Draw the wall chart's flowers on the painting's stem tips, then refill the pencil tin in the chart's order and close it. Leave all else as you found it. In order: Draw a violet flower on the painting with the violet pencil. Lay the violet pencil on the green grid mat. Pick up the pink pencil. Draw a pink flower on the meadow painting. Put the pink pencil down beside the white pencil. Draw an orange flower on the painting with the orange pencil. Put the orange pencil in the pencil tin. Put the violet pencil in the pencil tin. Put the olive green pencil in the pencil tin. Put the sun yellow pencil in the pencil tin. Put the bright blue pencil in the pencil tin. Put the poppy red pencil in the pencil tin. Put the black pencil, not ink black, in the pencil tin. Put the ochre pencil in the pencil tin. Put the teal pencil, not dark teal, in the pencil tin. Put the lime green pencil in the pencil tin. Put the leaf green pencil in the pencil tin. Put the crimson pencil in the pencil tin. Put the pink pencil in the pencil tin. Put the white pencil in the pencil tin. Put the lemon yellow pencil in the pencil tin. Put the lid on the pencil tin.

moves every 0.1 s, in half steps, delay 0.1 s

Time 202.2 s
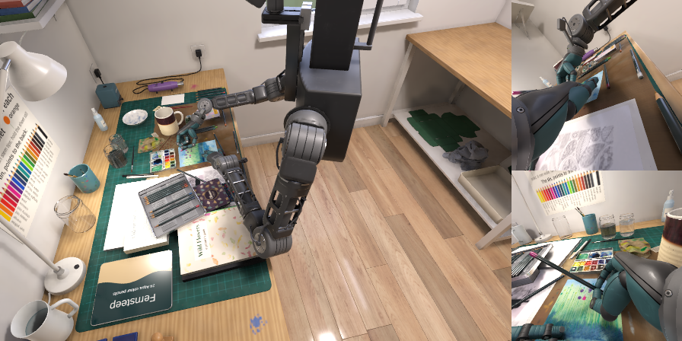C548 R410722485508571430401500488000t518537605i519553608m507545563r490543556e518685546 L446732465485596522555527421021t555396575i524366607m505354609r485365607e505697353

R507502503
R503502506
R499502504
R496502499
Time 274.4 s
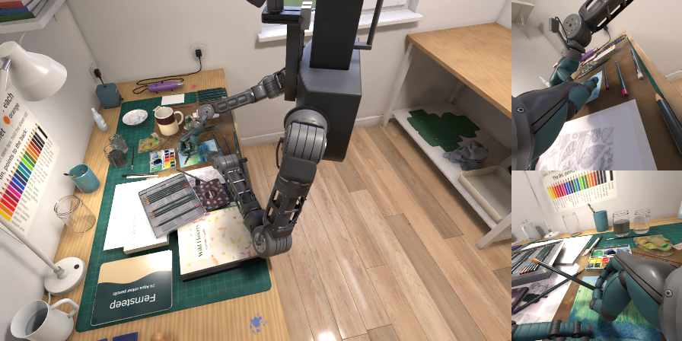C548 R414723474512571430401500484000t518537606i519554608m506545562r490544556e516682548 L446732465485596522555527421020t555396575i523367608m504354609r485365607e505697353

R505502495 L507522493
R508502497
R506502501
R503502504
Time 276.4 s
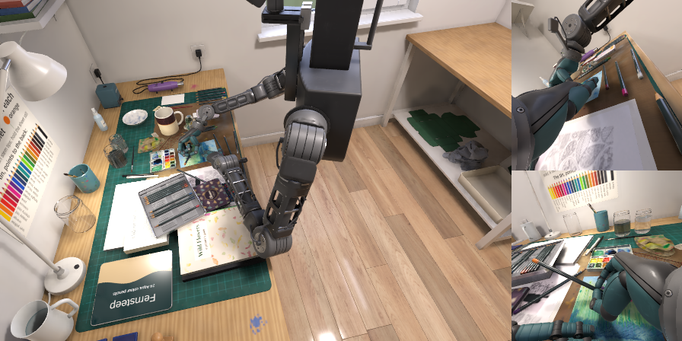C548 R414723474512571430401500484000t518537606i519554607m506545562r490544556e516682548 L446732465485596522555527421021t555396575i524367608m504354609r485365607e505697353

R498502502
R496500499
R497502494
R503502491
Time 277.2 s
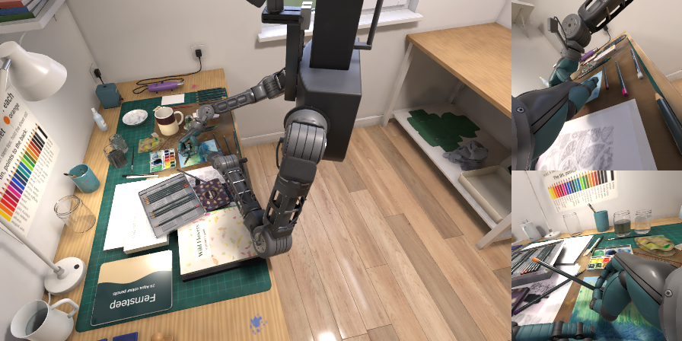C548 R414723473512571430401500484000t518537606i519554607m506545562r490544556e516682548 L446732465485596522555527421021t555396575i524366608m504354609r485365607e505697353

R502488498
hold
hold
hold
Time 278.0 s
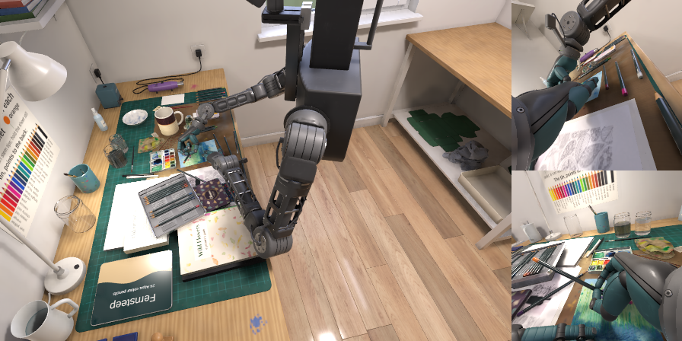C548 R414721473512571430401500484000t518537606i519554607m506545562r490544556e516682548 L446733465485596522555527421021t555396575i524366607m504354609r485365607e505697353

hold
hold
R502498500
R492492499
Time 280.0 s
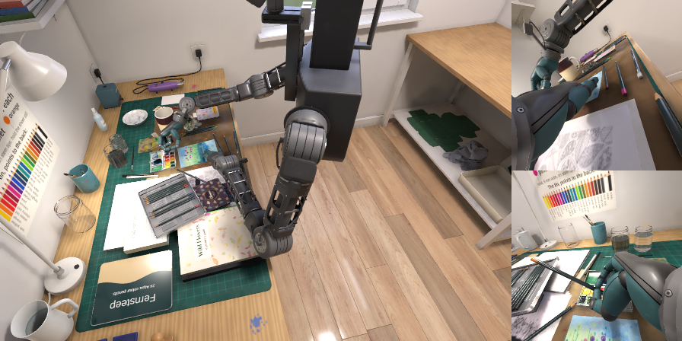C548 R395712473513571430402500482000t517537606i519554607m506545562r490544556e500676538 L446733465484596522555527421021t555396575i523366607m504354609r485365607e505697353

hold
hold
R516508500
R528514500
R540522500
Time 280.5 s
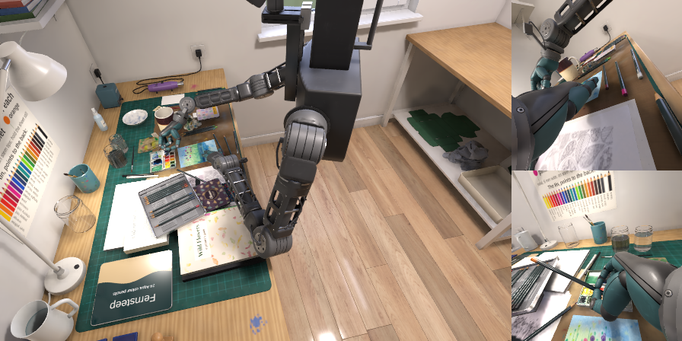C548 R398713473512571430402500483000t517537606i519554607m506545562r490544556e502677539 L446732465485596522555526421021t555396575i523367608m504354609r485365607e505697353

R543522501500498500500e530512526
R545524501
R543522501
R546524499
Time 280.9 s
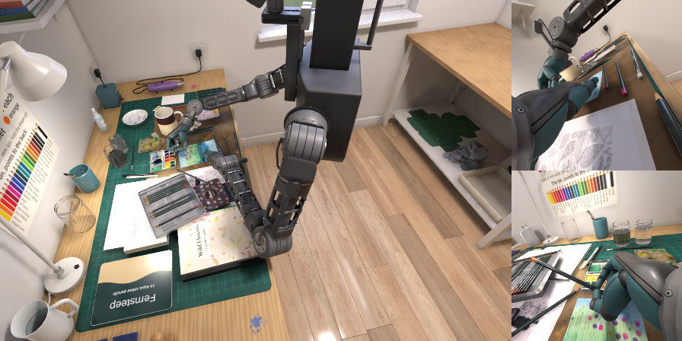C548 R405717473513571431402500482000t517537606i519554607m506545562r490544556e509680544 L446733465484596522555527421021t555396575i523367608m504354609r485365607e505697353

R542522499
R536518500
R528514500
R516512500
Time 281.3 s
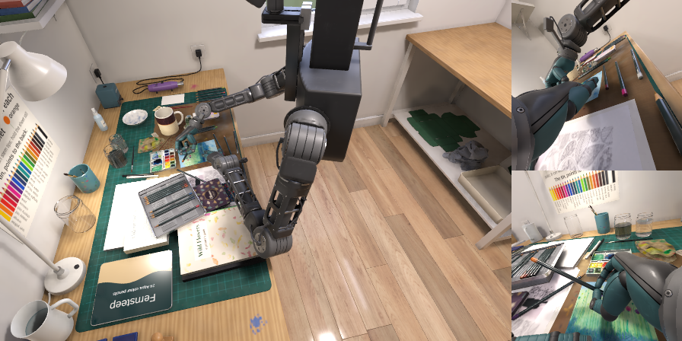C548 R414721473513571431402500482000t517537606i519554607m506545562r490544556e515682547 L446733465484596522555527421021t555396575i523366607m504354609r485365607e505697353

R506510499
R502506498
R502504498
hold
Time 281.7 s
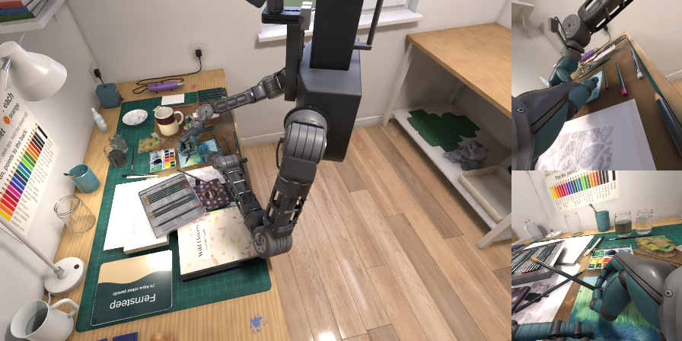C548 R414723474513571430402500482000t517537606i519554607m506545562r490544556e515682547 L446733465485596522555527421021t555396575i523366608m504354609r485365607e505697353

hold
hold
hold
hold
hold
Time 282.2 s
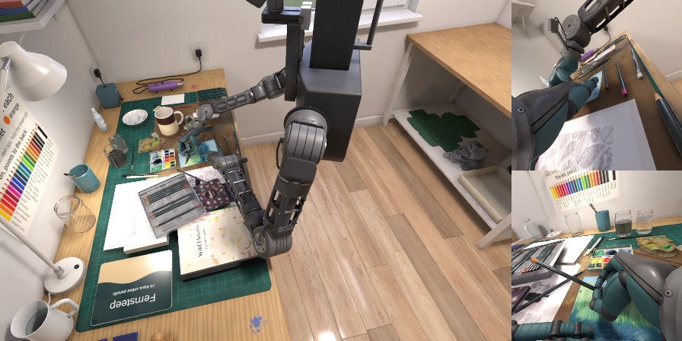C548 R414723473513571430402500482000t517537606i519553607m506545562r490544556e515682547 L446732465485596522555526421021t555396575i523366608m504354609r485365607e505697353

hold
L507524491
hold
hold
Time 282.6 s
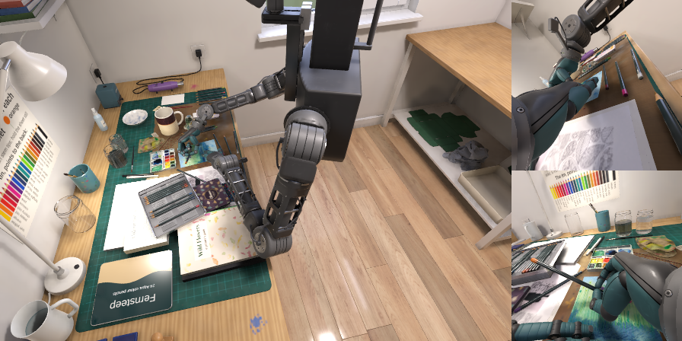C548 R414723473513571430402500482000t517537606i519553607m506545562r490544556e515682547 L446732465485596521555526421021t555396575i523367608m504354609r485365607e505697353

L507522493
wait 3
L507524491
hold
hold
R504504497
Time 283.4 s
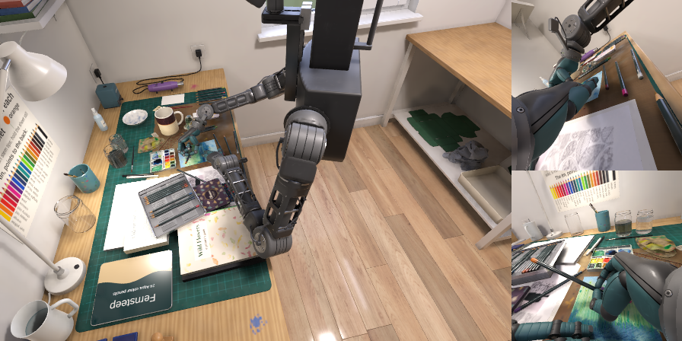C548 R414723473513571430402500482000t517537606i519553607m506545562r490544556e515682547 L446732465485596522555526421021t555396575i523367608m504354609r485365607e505697353

R506504497
R508502499
R506502501
R503502504 L507524493
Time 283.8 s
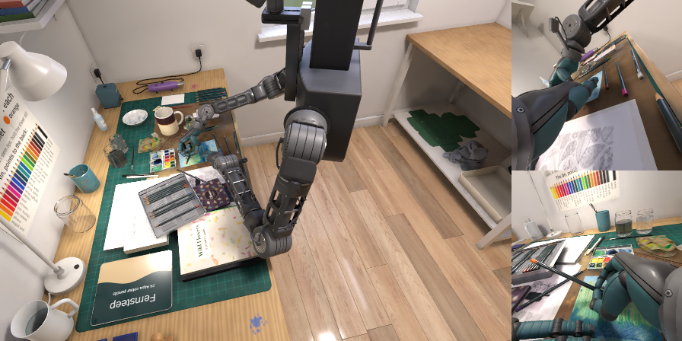C548 R415723473513571431402500482000t517537606i519554607m506545562r490544556e516682548 L446732465485596522555526421020t555396575i523367608m504354609r485365607e505697353

R500502502
R498502498
R499502496
R503502493
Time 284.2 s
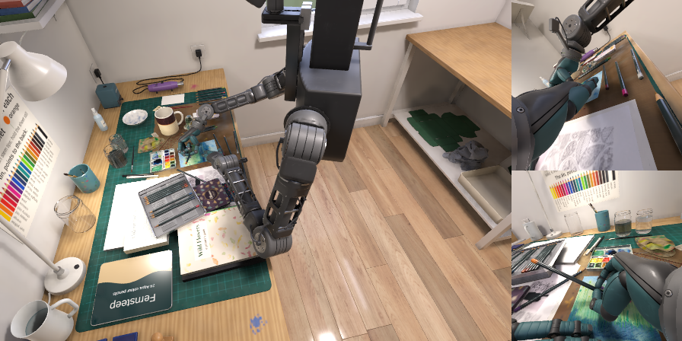C548 R414723474513571431402500482000t517536606i519553607m506545562r490544556e515682547 L446732465485596522555527421021t555396575i523367608m504354609r485365607e505697353

R507502495
R508502499
R507502503
R503502504
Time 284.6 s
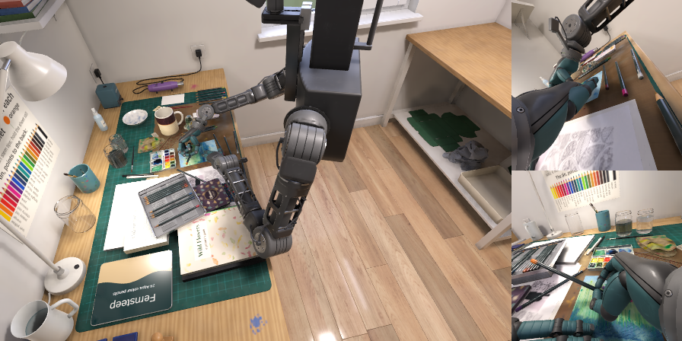C548 R415723473513571431402500482000t517537606i519553607m506545562r490544556e516682548 L446732465485596522555527421020t555396575i523367608m504354609r485365607e505697353

R498502502
R498502498
R499502496
R503502493
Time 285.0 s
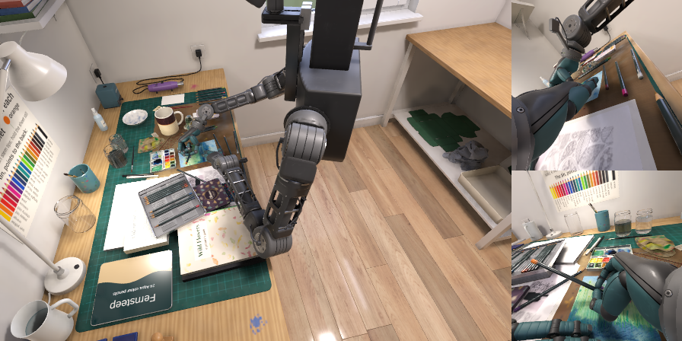C548 R414723474513571431402500482000t517536606i519553607m506545562r490544556e515682547 L446732465485596522555527421020t555396575i523367608m504354609r485365607e505697353

R507502493
R508502497
R509502503
R503502506
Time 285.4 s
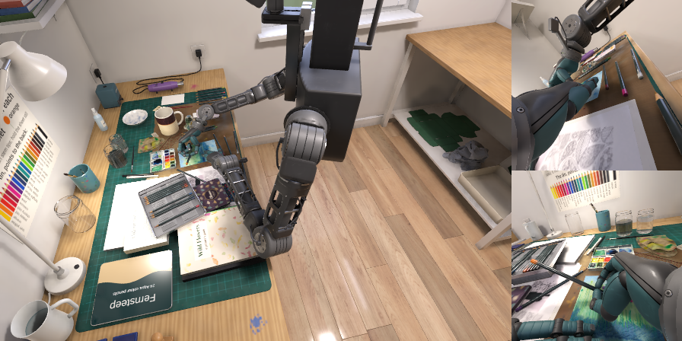C548 R415723474513571431402500482000t517536606i519553607m506545562r490544556e516682548 L446732465485596522555527421020t555396575i523367608m504354609r485365607e505697353

R499502504
R496502499
R497502494
R503502491
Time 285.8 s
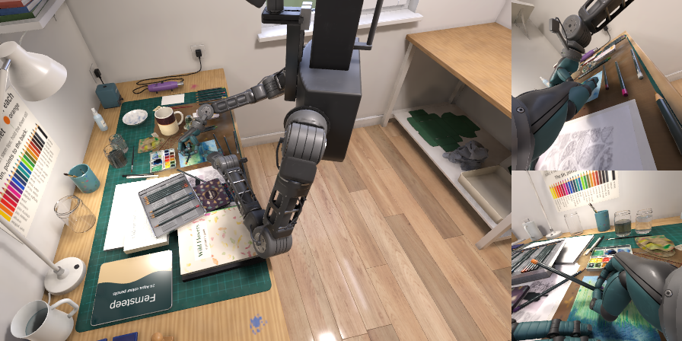C548 R414723474513571431402500482000t517536606i519553607m506545562r490544556e515682547 L446732465485596522555527421020t555396575i523367608m504354609r485365607e505697353

R507502493
R508502499
R505502503
hold
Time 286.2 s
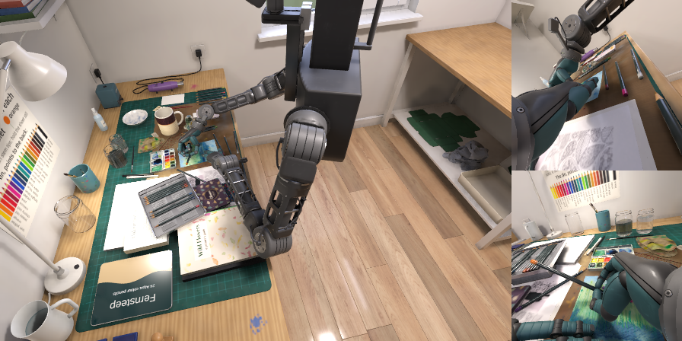C548 R414723473513571431402500482000t517536606i519553607m506545562r490544556e516682547 L446732465485596522555527421020t555396575i523367608m504354609r485365607e505697353

hold
hold
hold
R500502498
hold
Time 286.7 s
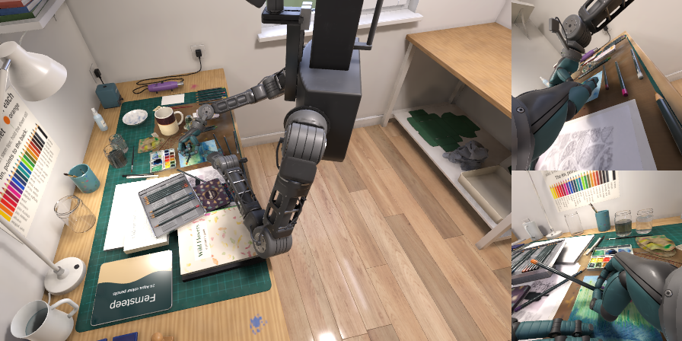C548 R414723474513571431402500482000t517536606i519553607m506545562r490544556e516682547 L446732465485596522555527421021t555396575i523367608m504354609r485365607e505697353

R503502495
R507502495
R508502499
R509502505
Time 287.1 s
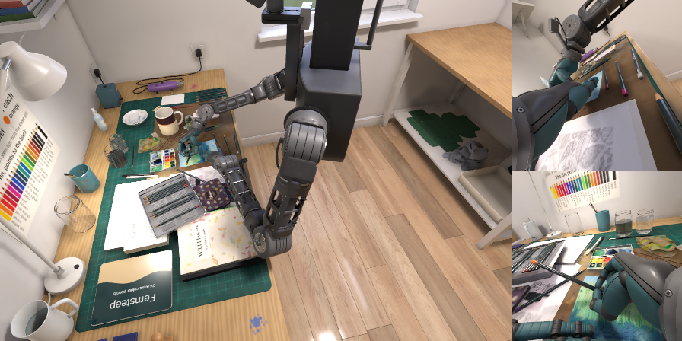C548 R414723473513571431402500482000t517536606i519553607m506545562r490544556e516683547 L446732465485596522555527421021t555396575i523367608m504354609r485365607e505697353

R503502506
R499502504
R496502499
R497502492
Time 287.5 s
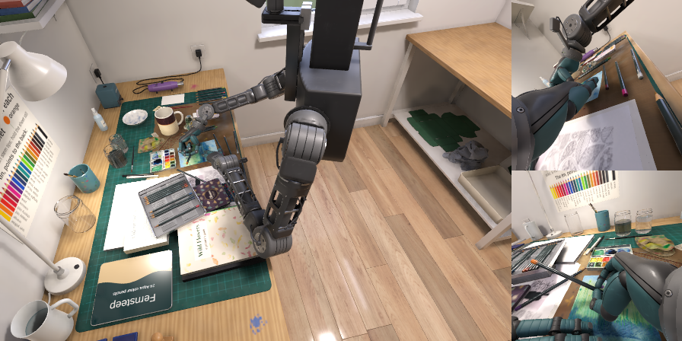C548 R414723474513571431402500482000t517536606i519553607m506545562r490544556e516682547 L446732465485596522555527421020t555396575i523367608m504354609r485365607e505697353

R502502490
R509502493
R512502498
R509502505
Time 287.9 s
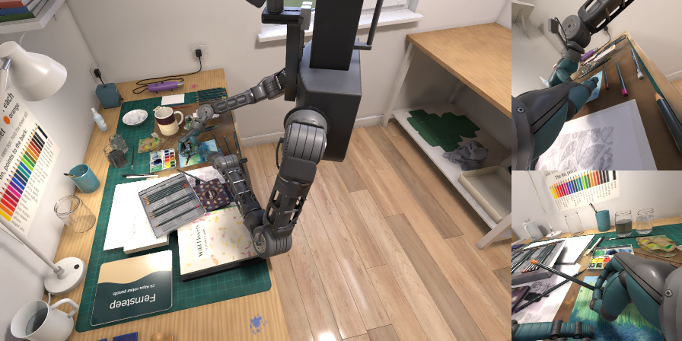C548 R415723473513571431402500482000t517536606i519553607m506545562r490544556e516683547 L446732465485596522555527421021t555396575i523367608m504354609r485365607e505697353

R503502508
R497502507
R494502499
R495502491
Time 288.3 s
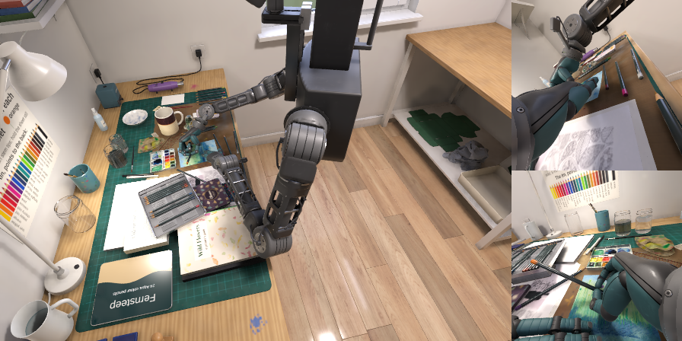C548 R414723475513571431402500482000t517536606i519553607m506545562r490544556e516682547 L446732465485596522555527421021t555396575i523367608m504354609r485365607e505697353

R502502488
R511502490
R514502500
R511502506
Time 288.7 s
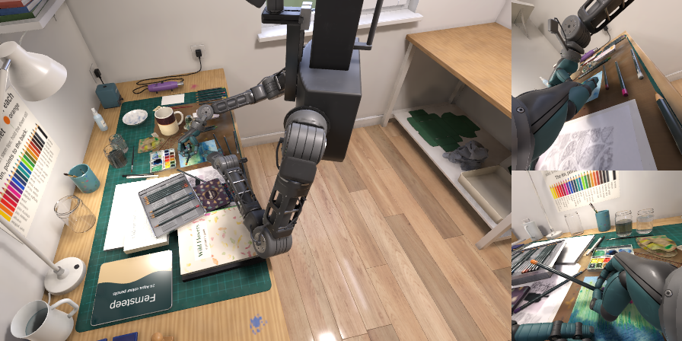C548 R415723473513571431402500482000t517536606i519553607m506545562r490544556e516683547 L446732465485596522555527421021t555396575i523367608m504354609r485365607e505697353

R502502510
R495502505
R494502499
R496502490
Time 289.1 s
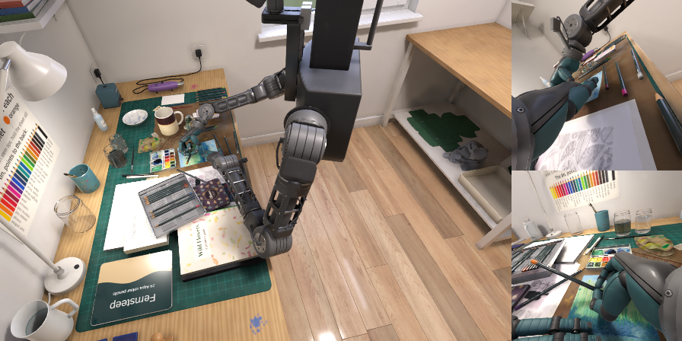C548 R414723475513571431402500482000t517536606i519553607m506545562r490544556e516683547 L446732465485596522555527421021t555396575i523367608m504354609r485365607e505697353

R502502488
R508502489e501496506
R514502498e508496511
R513502508
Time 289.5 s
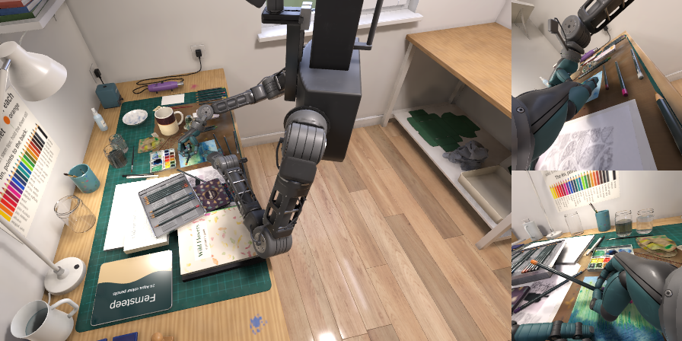C548 R415723473513571431402500482000t517536606i519553607m506545562r490544556e516682548 L446732465485596522555527421021t555396575i523367608m504354609r485365607e505697353

R504502510
R495502507
R492502499
R495502491
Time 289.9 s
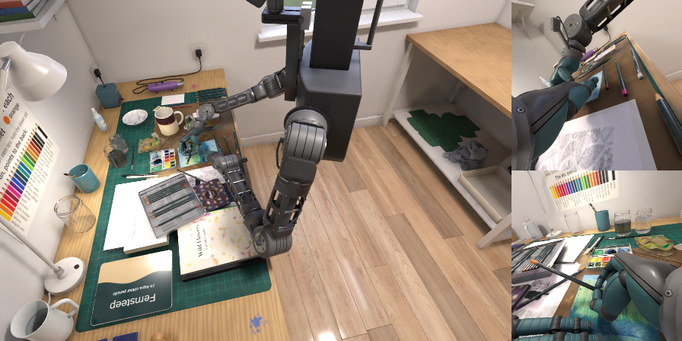C548 R414723475513571430402500482000t517536606i519553607m506545562r490544556e515682548 L446732465485596522555527421021t555396575i523367608m504354609r485365607e505697353

R502502488
R510502488
R514502498
R513502506
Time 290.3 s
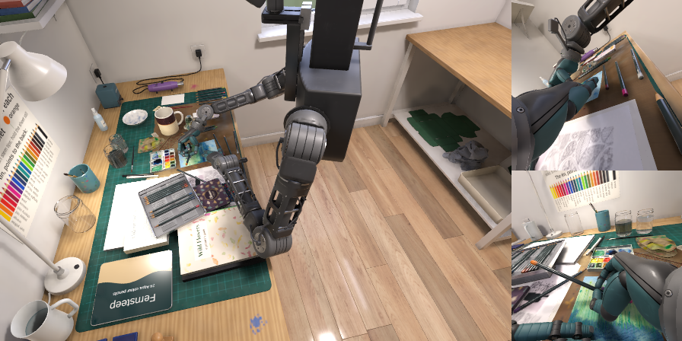C548 R415723473513571431402500482000t517536606i519553607m506545562r490544556e516682548 L446732465485596522555527421021t555396575i523367608m504354609r485365607e505697353

R503502508
R495502505
R494502499
R497502494
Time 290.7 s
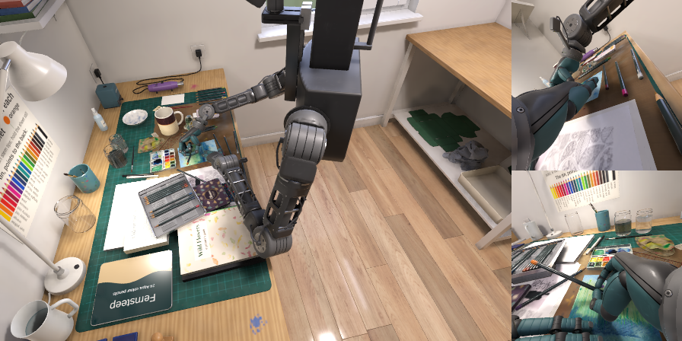C548 R414723474513571431402500482000t517536606i519553607m506545562r490544556e516682548 L446732465485596522555526421021t555396575i523367608m504354609r485365607e505697353

R503502491
R507502495
hold
R506502501
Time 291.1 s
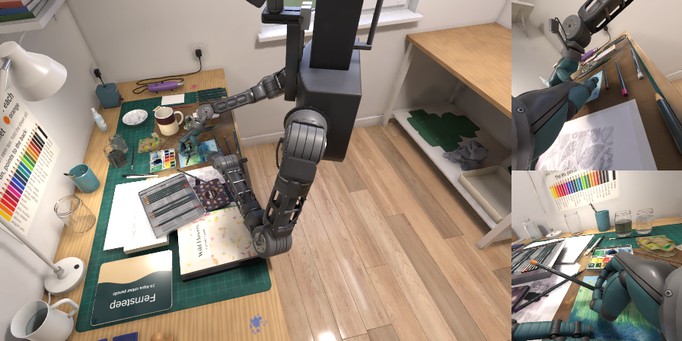C548 R414723473513571431402500482000t517536606i519553607m506545562r490544556e516682548 L446732465485596522555526421021t555396575i523367608m504354609r485365607e505697353

R502502502
R500502502
hold
R502502498
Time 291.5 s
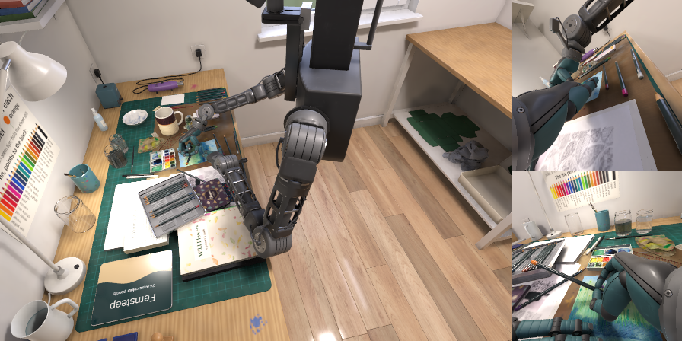C548 R414723474513571431402500482000t517536606i519553607m506545562r490544556e516682548 L446732465485596522555527421021t555396575i523367608m504354609r485365607e505697353

Rt502514493
R506500497
R506498497
R506496499
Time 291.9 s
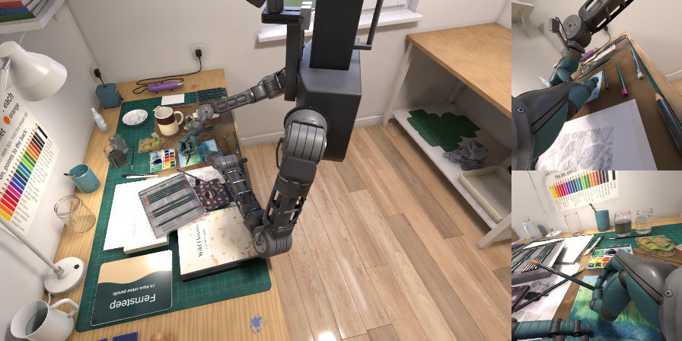C548 R415723474513571431402500482000t518536606i519553607m506545562r490544556e516682548 L446732465485596522555527421021t555396575i523367608m504354609r485365607e505697353

R504492499
R502490500
R502492498
hold
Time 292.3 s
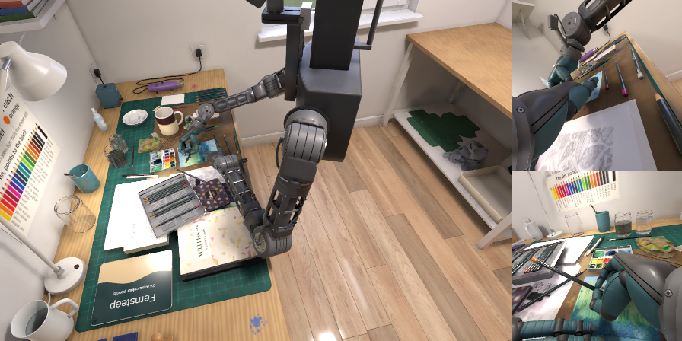C548 R415721474513571430402500482000t518536606i519553607m506545562r490544556e516682548 L446732465485596522555526421021t555396575i523367608m504354609r485365607e505697353

hold
hold
R491492497
R477484497
R457476495500502500500 L507524491
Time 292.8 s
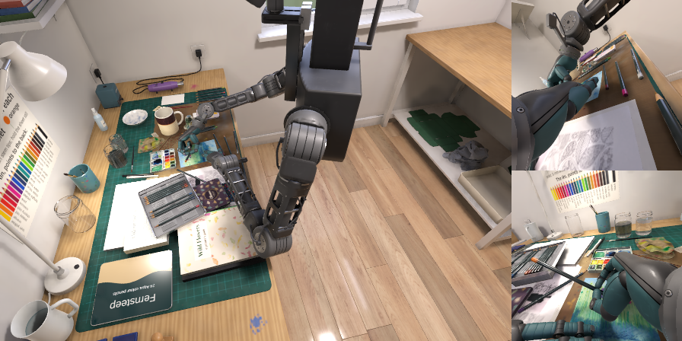C548 R413720474513571430402500482000t518536606i519553607m506545562r490544556e514681547 L446732465485596522555526421021t555396575i523367608m504354609r485365607e505697353

R440474493
R434472494
R441474495
R459484496
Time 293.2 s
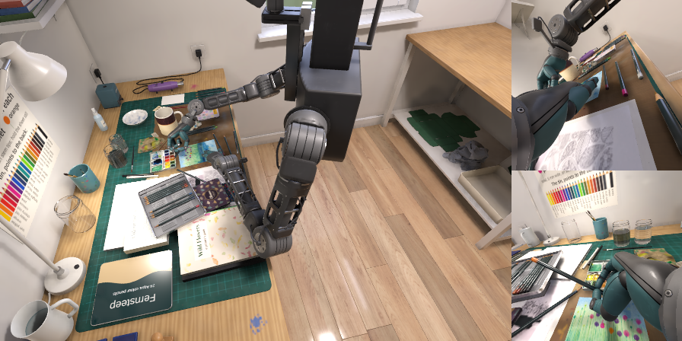C548 R401714473513571430402500482000t518536606i519553607m506545562r490544556e503677541 L446732465485596522555527421021t555396575i524366608m504354609r485365607e505697353

R473490496
R490496498500502500500
hold
hold
